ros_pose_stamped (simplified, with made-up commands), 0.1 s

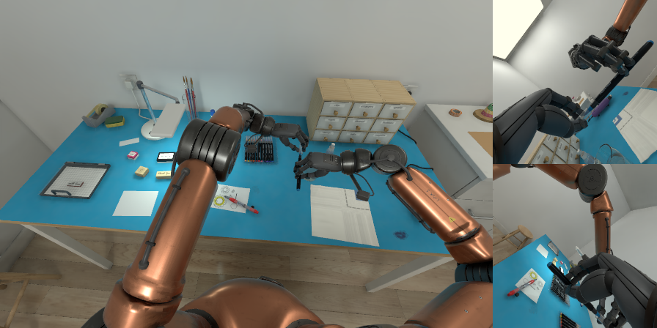R 442 -121 971, 10 52 -85, 12 84 53, 5, tips 10 29 104, 20 47 105, 5 47 105, -8 37 47. L 552 -132 973, -6 -61 -79, 12 78 -61, 5, tips 13 -30 105, 19 -48 105, 6 -48 105, -8 -36 47. Camera 58 6 1459, 65 5 -76, 8 -100 0
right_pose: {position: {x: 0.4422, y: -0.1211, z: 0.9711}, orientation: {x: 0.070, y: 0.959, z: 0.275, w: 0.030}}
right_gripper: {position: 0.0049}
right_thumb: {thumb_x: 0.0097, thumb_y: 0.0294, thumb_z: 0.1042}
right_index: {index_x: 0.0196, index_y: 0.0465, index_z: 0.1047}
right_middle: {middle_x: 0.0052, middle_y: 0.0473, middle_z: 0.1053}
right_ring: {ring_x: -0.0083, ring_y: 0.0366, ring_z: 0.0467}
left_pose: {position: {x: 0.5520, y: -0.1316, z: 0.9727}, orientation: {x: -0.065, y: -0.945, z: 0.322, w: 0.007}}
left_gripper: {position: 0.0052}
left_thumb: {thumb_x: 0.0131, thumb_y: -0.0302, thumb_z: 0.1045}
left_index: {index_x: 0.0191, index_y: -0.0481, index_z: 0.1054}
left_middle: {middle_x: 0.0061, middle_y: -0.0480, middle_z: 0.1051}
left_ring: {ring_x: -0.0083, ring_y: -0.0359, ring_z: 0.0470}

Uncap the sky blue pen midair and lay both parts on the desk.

right_pose: {position: {x: 0.4425, y: -0.1212, z: 0.9716}, orientation: {x: 0.070, y: 0.958, z: 0.275, w: 0.030}}
right_gripper: {position: 0.0000}
right_thumb: {thumb_x: 0.0157, thumb_y: 0.0484, thumb_z: 0.0972}
right_index: {index_x: 0.0177, index_y: 0.0382, index_z: 0.1017}
right_middle: {middle_x: 0.0049, middle_y: 0.0403, middle_z: 0.1021}
right_ring: {ring_x: -0.0083, ring_y: 0.0362, ring_z: 0.0467}
left_pose: {position: {x: 0.5521, y: -0.1325, z: 0.9731}, orientation: {x: -0.065, y: -0.945, z: 0.322, w: 0.007}}
left_gripper: {position: 0.0000}
left_thumb: {thumb_x: 0.0148, thumb_y: -0.0497, thumb_z: 0.0966}
left_index: {index_x: 0.0182, index_y: -0.0389, index_z: 0.1021}
left_middle: {middle_x: 0.0048, middle_y: -0.0390, middle_z: 0.1009}
left_ring: {ring_x: -0.0083, ring_y: -0.0359, ring_z: 0.0469}
